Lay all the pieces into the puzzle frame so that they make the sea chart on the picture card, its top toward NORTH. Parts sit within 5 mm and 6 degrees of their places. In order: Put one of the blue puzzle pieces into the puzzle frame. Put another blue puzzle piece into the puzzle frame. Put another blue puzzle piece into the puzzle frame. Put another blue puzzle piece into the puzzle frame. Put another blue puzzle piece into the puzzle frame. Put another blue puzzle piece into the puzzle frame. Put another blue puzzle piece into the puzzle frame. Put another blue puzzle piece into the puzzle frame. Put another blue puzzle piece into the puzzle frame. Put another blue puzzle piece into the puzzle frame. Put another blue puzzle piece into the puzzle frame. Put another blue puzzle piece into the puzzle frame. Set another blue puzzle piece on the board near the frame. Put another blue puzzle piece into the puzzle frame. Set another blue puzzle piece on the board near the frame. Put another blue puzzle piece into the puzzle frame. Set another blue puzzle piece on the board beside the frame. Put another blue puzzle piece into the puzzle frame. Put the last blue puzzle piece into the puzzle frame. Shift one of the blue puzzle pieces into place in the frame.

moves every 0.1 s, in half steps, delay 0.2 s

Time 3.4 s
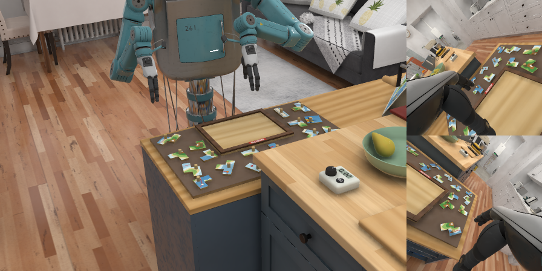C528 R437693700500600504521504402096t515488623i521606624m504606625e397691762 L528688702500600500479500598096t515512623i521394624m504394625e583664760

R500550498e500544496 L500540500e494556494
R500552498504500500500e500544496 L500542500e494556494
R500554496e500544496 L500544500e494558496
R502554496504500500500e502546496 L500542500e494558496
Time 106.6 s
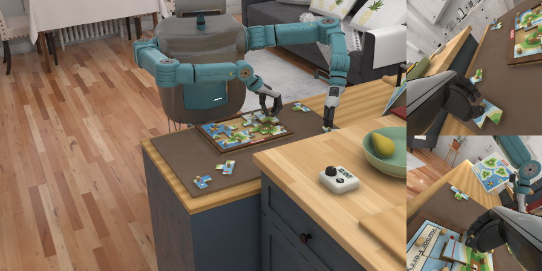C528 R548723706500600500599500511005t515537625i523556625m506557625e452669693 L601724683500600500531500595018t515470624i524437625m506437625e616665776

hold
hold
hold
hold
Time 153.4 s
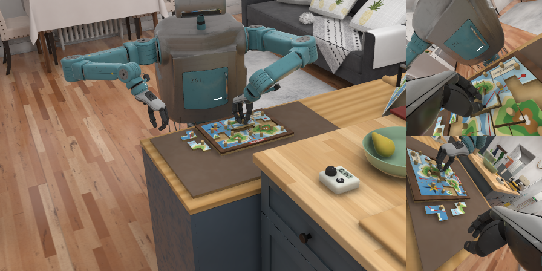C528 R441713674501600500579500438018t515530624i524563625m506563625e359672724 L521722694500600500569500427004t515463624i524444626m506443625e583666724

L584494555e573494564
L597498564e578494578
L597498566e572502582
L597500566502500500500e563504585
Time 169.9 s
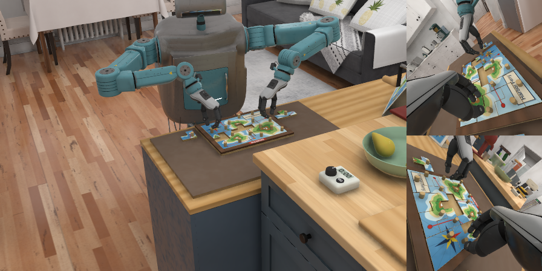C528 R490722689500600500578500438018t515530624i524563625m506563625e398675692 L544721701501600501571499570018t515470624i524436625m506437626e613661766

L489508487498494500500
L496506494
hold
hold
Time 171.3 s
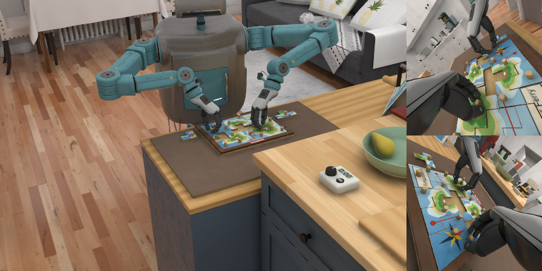C528 R490727689500600500579500438018t515530624i524563625m506563625e398678692 L537727694501600500562500578018t515470624i524436625m506437626e609661754

Rt500503500i500497500m500497500 Lt500497500i500503500m500503500
Rt500505500i500495500m500495500 Lt500495500i500505500m500506500
Rt500505500i500495500 Li500505500
Rt500505500i500495500m500495500 Lt500495500i500505500m500506500
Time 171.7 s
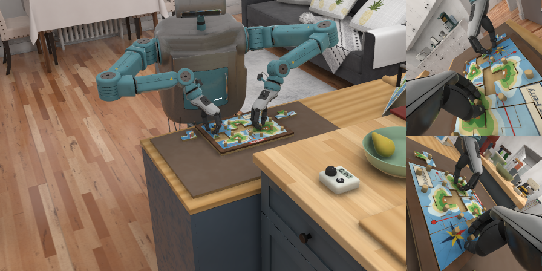C528 R490728689500600500579500438016t515531624i524562625m506562625e398679692 L537728694501600500562500578016t516468624i524438625m506438626e609661754

Rt500505500i500495500m500495500 Lt499496500i500505500m500506500
Rt500505500i500495500m500495500 Lt499495500i500505500m500504500
Rt500500499i500494500m500500499 Lt500501500i500506500m500500499
R500500500t500504498i499498499m500498498 Lt500496499i499502499m500503498
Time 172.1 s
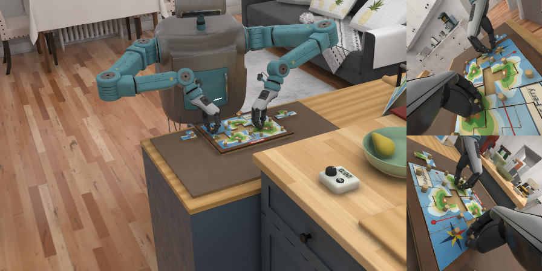C528 R490728689500600500579500438006t515536625i524556626m506557626e398679692 L537728694501600500562500578006t516464625i524443626m506444626e609661754

Rt500505498 Lt500494498m500505498
Rt501506499m500497499 L502500498500498500500m500504499
R498500498
L500500496500496500500t500495498
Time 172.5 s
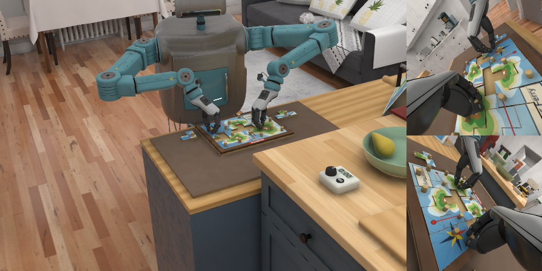C528 R490728689500600500579500438004t515536624i524554625m506557625e398679692 L537728694501600500562500579004t515464625i524445625m507445626e609661754

R496500498 L500500496500496500500
hold
hold
hold
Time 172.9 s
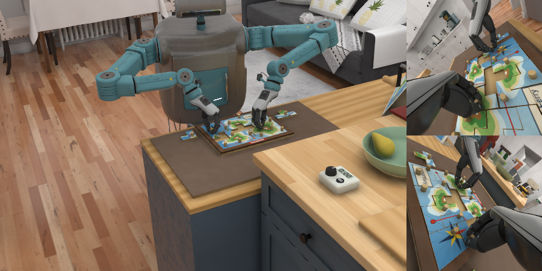C528 R490728689500600500579500438004t515537625i524555626m506557625e397679692 L537728693500600500560500580004t515464624i524445625m507445626e609661754

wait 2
L500502500
R500502500t500503499m500497499 Lt500496499m500503499
Rt500501500i500499500m500499500 Lt500499500i500501500m500501500
Rt500499500i500501500m500501500 Lt500501500i500499500m500499500
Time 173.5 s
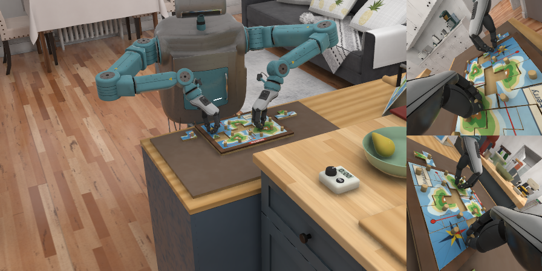C528 R489728689500600500579500438004t515537624i524555626m506557626e397679692 L538728693500600500560500580004t515464624i524445625m507445626e609662754

Rt500499500i500501500m500501500 Lt500501500i500498500m500498500
R500500500t500498500i500502500m500502500 Lt500502500i500498500m500498500
Rt500497500i500503500m500503500 Lt500502500i500497500m500497500
Rt500494500i500507500m500506500 Lt500505500i500494500m500492500
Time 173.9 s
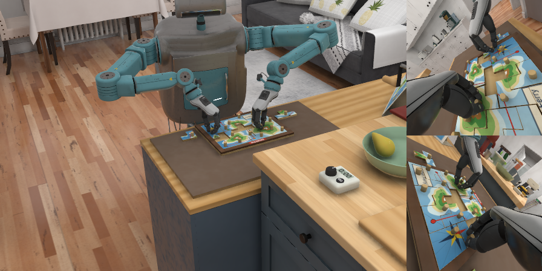C528 R489728689500600500579500438006t515536625i524557626m506558626e397679692 L538728693500600500560500580007t515466625i524444625m507444626e609662754

Ri500507500 Lt500504500m500491499
Ri500504500m500502500 Lt500502500m500495499
Lm500499500
R500498500 Lm500501500
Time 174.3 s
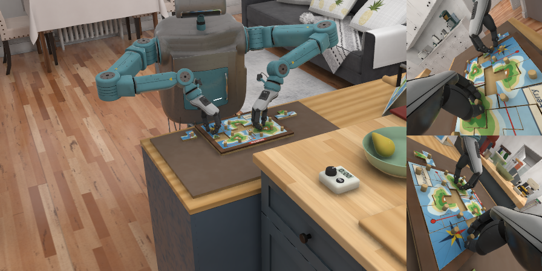C528 R489728689500600500579500438017t515531625i524563626m506563626e397679692 L538728693501600500560500580017t515469625i524438625m507437626e609662754

R500490500 L500490500m500501500
R500480500 L502480502e503488508
R500472500 L511472513500506500500e510486525
R492470499 L526470528500514500500e518492546
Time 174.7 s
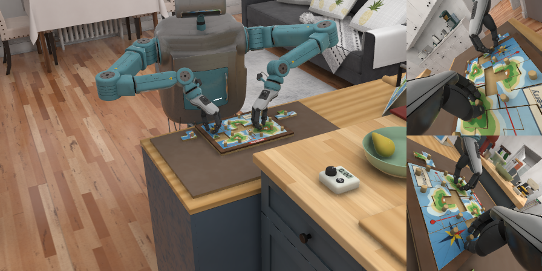C528 R489727688500600500579500438018t515530625i524564626m506563626e397679692 L538727693500600500560500580019t515470625i524437625m507436625e609661754

R456476499e454478518 L550476552500526500500e530506581
R418488496 L568488574502538500500e538526609
R410498495 L578494584500544500500e529538617
R426512500 L577500586500546500500
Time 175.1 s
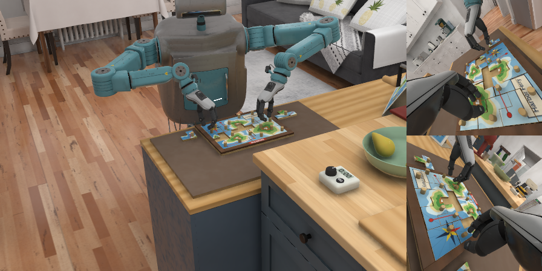C528 R484721688500600500579500438018t515530625i524564626m506563626e393675693 L545722701500600500570500571018t515470625i524437625m507436625e613660764

R460516499 L572502578502542500500
R486512499 L563500569502536500500
R498508500500500502500 L546506550502526500500
L528512528502516500500
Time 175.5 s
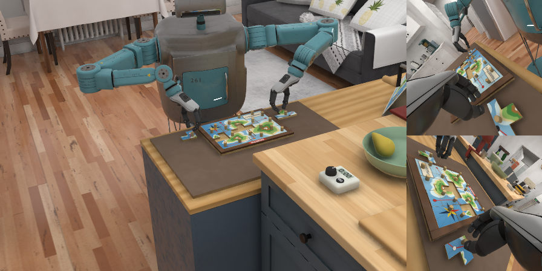C528 R471723688501600500579499438018t515530625i524564626m506563626e378675702 L560721718500600499588501547018t515470625i524437625m507436625e617669787

L513514511502508498500
L504514504
hold
hold
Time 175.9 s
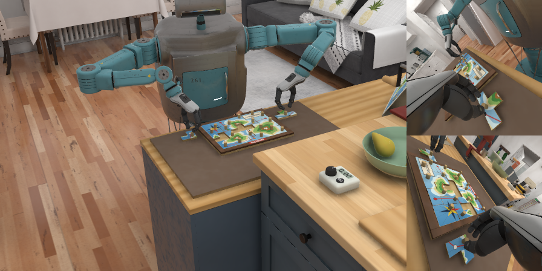C528 R471724688500600500579500438018t515530625i524564626m506563626e378675702 L566723723500600499593500537018t515470625i524437625m507436625e617672795

hold
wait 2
R500514500
R500528500
R500530500
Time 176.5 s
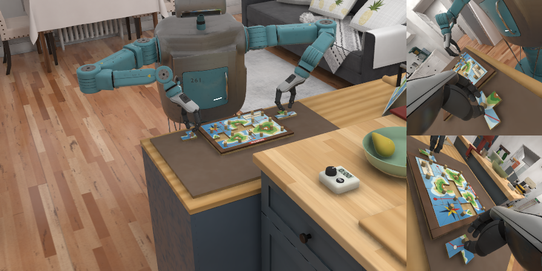C528 R471724688500600500579500438018t515530625i524564626m506563626e378675702 L566724723500600500593500537018t515470625i524437625m507436625e617672794

R500522500
R500512500
hold
R500502500
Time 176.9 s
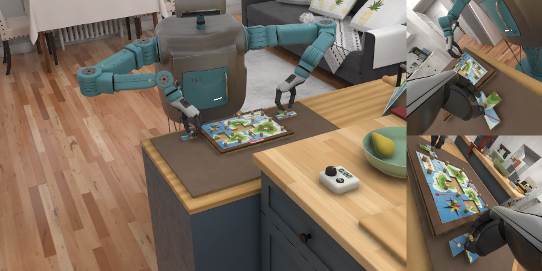C528 R471729688500600500579500438018t515530625i524564626m506563626e378678703 L566724723500600500593500537018t515470625i524437625m507436625e617672794

Rt500504500i500496500m500496500
Rt500506500i500494500m500494500
Rt500506500i500493500m500494500
Rt500506500i500493500m500494500
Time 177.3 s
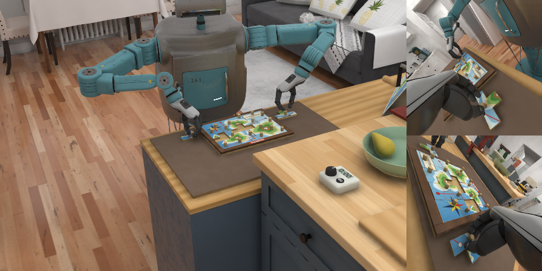C528 R471730688500600500579500438015t515532625i524562626m506561626e378678703 L566724723500600500593500537018t515470625i524437625m507436625e617672794

Rt500505500i500493500m500494500
Rt500502499i499497499m500498499
Rt500504498m500498498
hold
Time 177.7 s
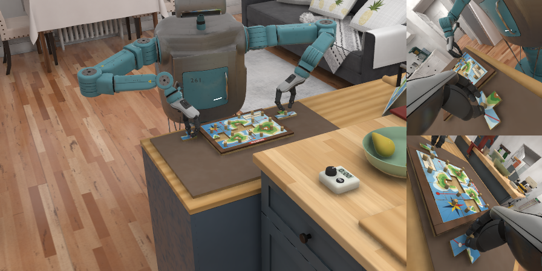C528 R471730688500600500579500438005t515536625i525555626m506556627e378678703 L566724723500600500593500537018t515470625i524437625m507436625e617672794

R500498500
R500490500
R500480500
R500470500
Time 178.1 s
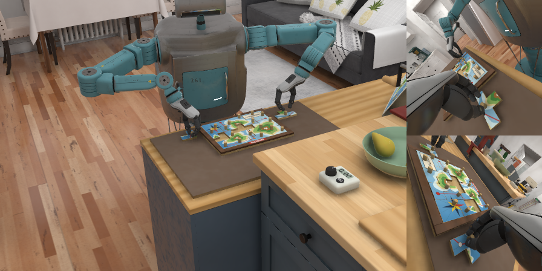C528 R471730688500600500579500438005t515536624i524555626m506556626e378678703 L566724723500600500593500537018t515470625i524437625m507436625e617672794

R502460500
R514458495
R531464490502498500500
R556478482502496500500
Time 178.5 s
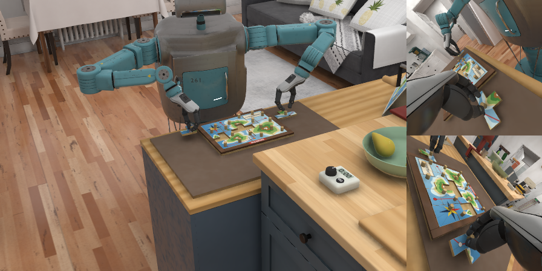C528 R471724688500600500579500438005t515536624i524555626m506557626e378676702 L566724723500600500593500537018t515470625i524437625m507436625e617672794

R576490478500496500500e574490458
R588498475500494500500
R590500473500494500500
R582500474
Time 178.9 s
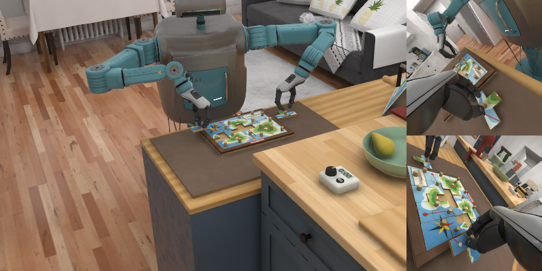C528 R484719684500600501580501440005t515536624i524555626m506557626e389673696 L566724723500600500593500537018t515470625i524437625m507436625e617672794

R572502480498496498500
R549512486
R529524492
R512528495 L500500500
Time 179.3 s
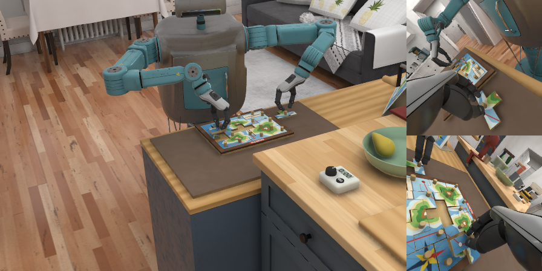C528 R500719679500600501582501443005t515536624i524555626m506557626e405673689 L566724723500600500593500537018t515470625i524437625m507436625e617672794

R504522498
R500514500
hold
R498502500
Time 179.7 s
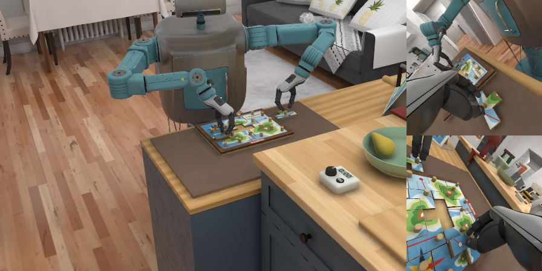C528 R503724678500600500582500443005t515536624i524555626m506557626e409676689 L566724723500600500593500537018t515470625i524437625m507436625e617672794

hold
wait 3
R500502500498496502500
R498506498496494502500
R500508498496496500500
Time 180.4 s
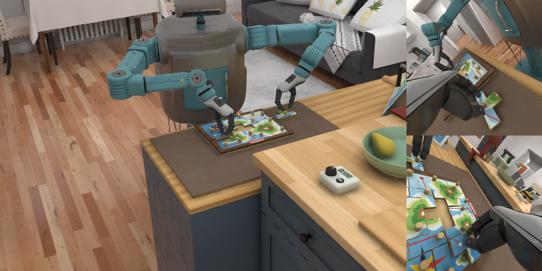C528 R502724678500600500582500443005t515536624i524555626m506557626e409677689 L566724723500600500593500537018t515470625i524437625m507436625e617672794

R500508500
R500504500e498496500
R498502498
R500502500
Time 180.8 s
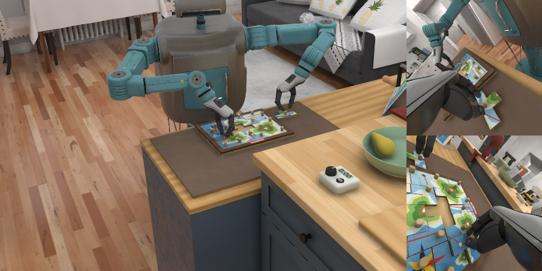C528 R502726678500600498584499445005t515536624i524555626m506557626e409678689 L566724723500600500593500537018t515470625i524437625m507436625e617672794

R502502504
R500502502
R498502498
R498502498
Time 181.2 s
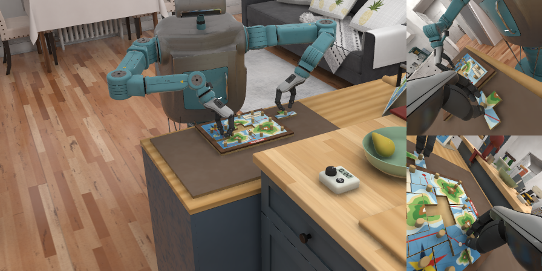C528 R502726678500600498584499445004t515537624i524556626m506557626e409677689 L566724723500600500593500537018t515470625i524437625m507436625e617672794

R500502502
R500502500
hold
R500504498
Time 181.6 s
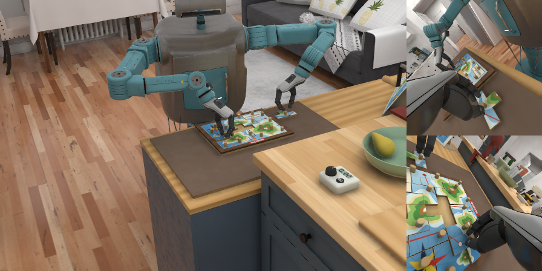C528 R502727678500600498584499445004t515537624i524556626m507557626e408677689 L566724723500600500593500537018t515470625i524437625m507436625e617672794

L500502500
R500506500 L502514500
L502526502
R498506502 L502528500
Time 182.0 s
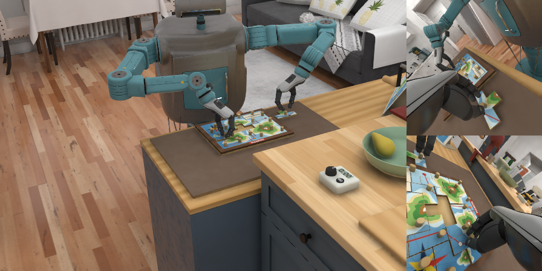C528 R502727678500600498584499445004t515537624i524556626m507557626e409677689 L566724723500600500593500537018t515470625i524437625m507436625e617672794

R498506500t499502499i500498499 L500524500t500496500i500503500m500503500
Rt500501500i500499500m500499500 Lt500494500i500505500m500505500
Rt500499500i500501500m500501500 Lt500494500i500505500m500505500
Rt500498500 L500500500t500494500i500506500m500505500
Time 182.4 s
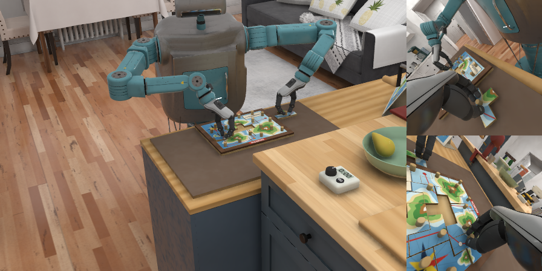C528 R502727678500600498584499445004t515537624i524556626m507557626e409678689 L566729723500600500593500537018t515470625i524437625m507436625e617672794

Rt500497500i500502500m500502500 Lt500495500i500506500m500505500
Rt500496500i500503500m500503500 Lt500500499i500506500m500501500
Rt500493500i500507499m500507500 Lt500497499i499502499m499502499
Rt499491501i499505499m500507500 Lt500494498m499503498
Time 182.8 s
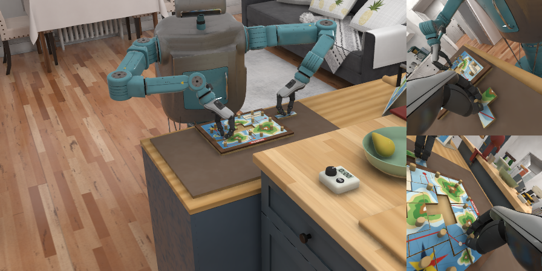C528 R502728678500600498584499445006t516537624i524558626m507558625e409678689 L566730723500600500593500537005t515463625i524444626m507442626e617672794

Rt499490502m500506501
Rt499490502m500501500
Rt499486502i500503500m500503500
R498496502t499480501i500509500m500508500 L500492498
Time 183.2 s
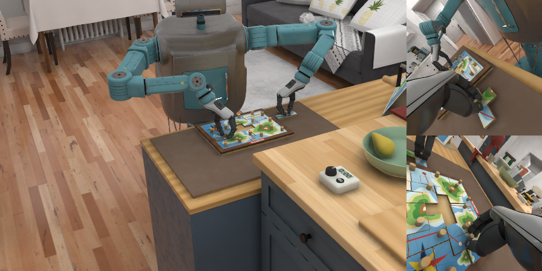C528 R503728678500600498584499445016t516533623i524564625m507565625e409678689 L566730723500600500593500537004t515463625i524445625m506442625e617672794

R498486502t499473500i500514500m500513500 L500480498
R500474500t499475498i500512500m500512500 L500468500
R498466500t500494499 L496460500
R484474499t500506500m500503500 L485460491
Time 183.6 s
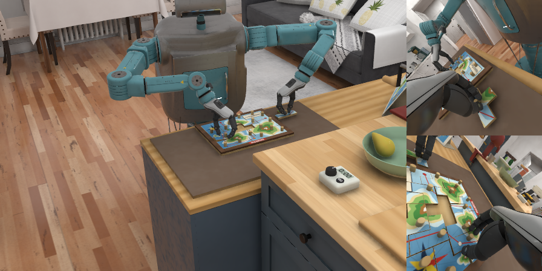C528 R502726678500600498584499445042t515515625i524572625m507572626e408677689 L566728723500600500593500537004t515463625i524445625m506442625e617672794

R460486493t500510501 L468464479
R425488486e426488520 L439478461
R395484482e399484534 L416490445500498500500e496456401
R381480479502500500500 L403496436
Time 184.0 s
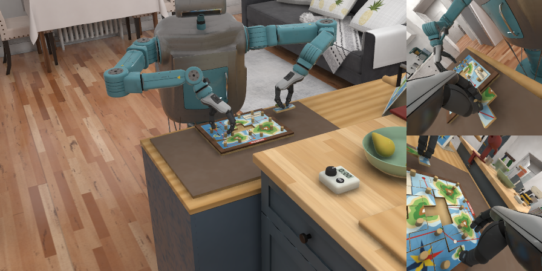C528 R499721677500600498584499445053t515511624i524579625m507580625e405675690 L563720721500600500593500537004t515462625i524445625m506442625e617670791

R379480478 L403498434500498500500
R379480480 L401500436500498502500
R379482480 L403502436
R379482480502500500500 L408500441e446470397
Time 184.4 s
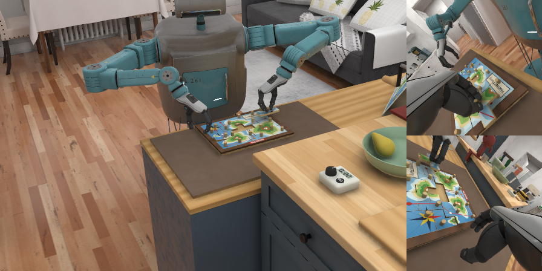C528 R475717673500600498584499445050t515514624i524579625m507580625e383672699 L544719709501600500592499538004t515462625i524444625m506442625e614661768

R379482480 L422502448e446472416
R379480478 L445512464
R381480479502500502500 L468524479
R389482481 L487528491
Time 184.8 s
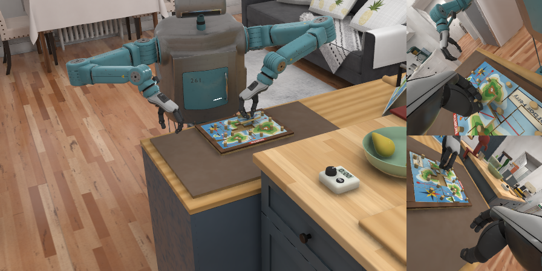C528 R450714670500600499584499445050t515514624i524579625m507580625e365672715 L525719697500600501592499539004t515462625i524444625m506442625e603655747

R403484484 L498524496
R433490489 L502514498
R460496493502500500500 L502508500
R484498497 L500504500500498500500
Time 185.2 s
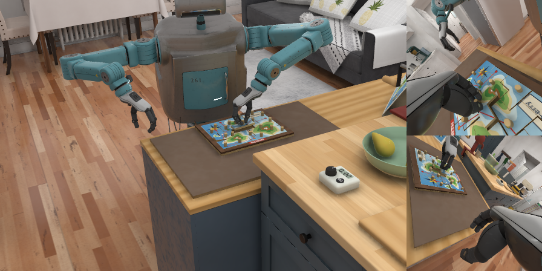C528 R427710666500600499584500445050t515514624i524579625m507580625e356671729 L521724694500600500592500539004t515462625i524444625m506442625e600656742

hold
R500500500 Lt499496499i500502499
hold
hold
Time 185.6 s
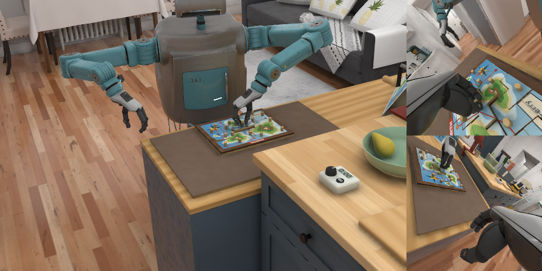C528 R421709665500600500584500445050t515514624i524579625m507580625e355671731 L521725694500600500592500540004t515462625i524444625m506442625e600656742

L500502500498504500500
L500504500498506500500
L500506500498506500500
L500504500
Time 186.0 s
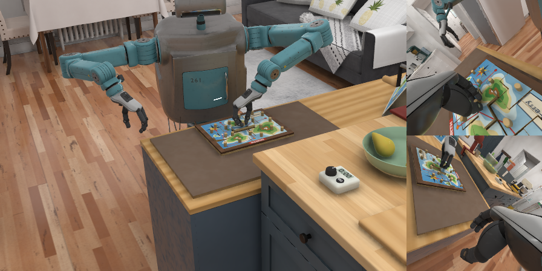C528 R421709665500600500584500445050t515514624i524579625m507580625e355671731 L521725694500600500592500539004t515463625i524445625m506442625e600656742

L500504498500500500500
hold
L500502500
L502502504
